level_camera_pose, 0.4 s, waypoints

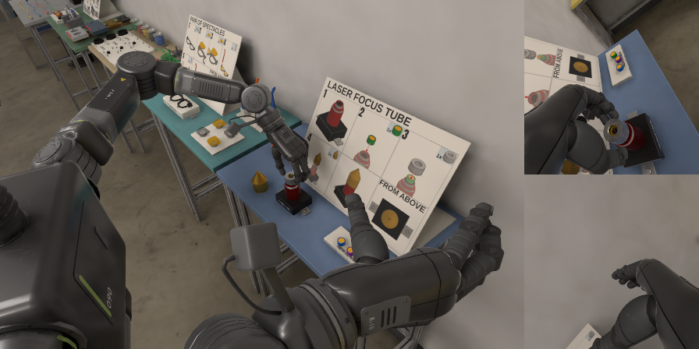R 110 284 243, 36 18 92, 93 -6 -35, 96, tips 15 -12 123, 21 106 124, 4 106 125, -13 107 122, -28 104 102. L -19 656 721, -1 100 0, -71 0 71, 39, tips 15 -20 124, 23 -74 125, 6 -73 125, -10 -40 66, -22 -39 59. Base. Camera 756, -10 66 74, 99 14 0
R527571311536518592593494465096t500500500i500500500m500500500r500500500l500500500 L495664430499600500429500571039t500500500i500500500m500500500r500500500l500500500 B500500500

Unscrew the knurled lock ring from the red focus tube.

R527571311536517592593494465096 L496664430499600500503500600038r500500499
